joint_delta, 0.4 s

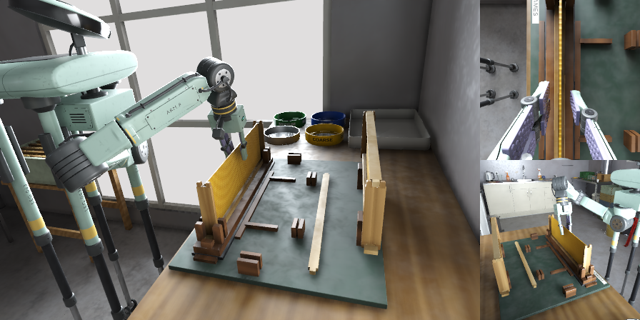R joints 71 104 -62 112 126 -96 -38, 613 -14 166, 1 31 -95, 100 -1 1, 28. Torso joints 605. Base. Camera 913 -787 514, -32 85 -41, 94 31 -10

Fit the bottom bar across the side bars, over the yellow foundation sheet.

R493531523462531478496500 T499 B500500500
